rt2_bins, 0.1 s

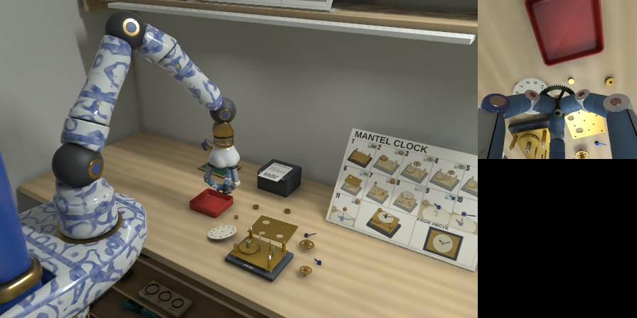R 437 -144 113, -1 -1 -100, 73 -69 0, 6, tips 0 -11 132, 10 5 132, -10 5 132. Base. Camera -446 -791 766, 74 50 -45, 56 -83 0

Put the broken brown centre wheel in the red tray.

0 136 143 119 128 128 128 255 128 128 128 128 128 128 128 128 128 128 128 128
